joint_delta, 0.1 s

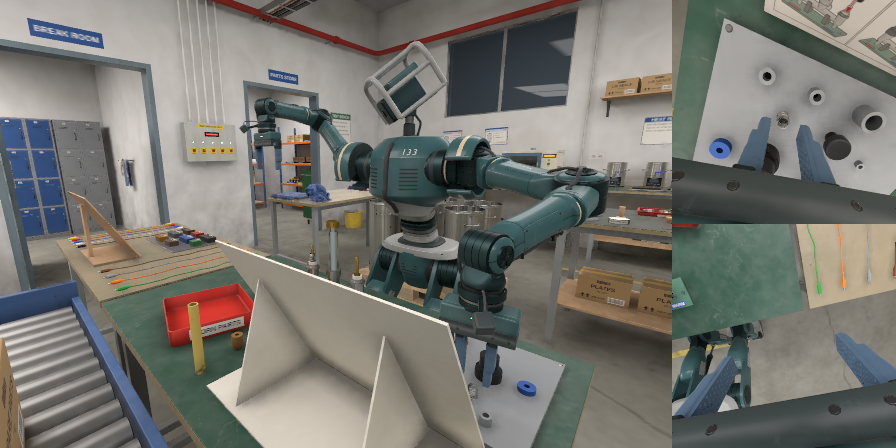R joints 24 131 -11 110 131 -92 8, 285 -437 363, 0 0 -100, 0 -100 0, 110. L joints 76 62 -89 79 -94 77 -153, 496 423 44, 0 -1 -100, 17 -99 1, 30. Torso joints 368. Base. Camera 984 591 395, -70 -68 -20, -70 72 -2

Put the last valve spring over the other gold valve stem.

L498499500496500497502500 B500500500
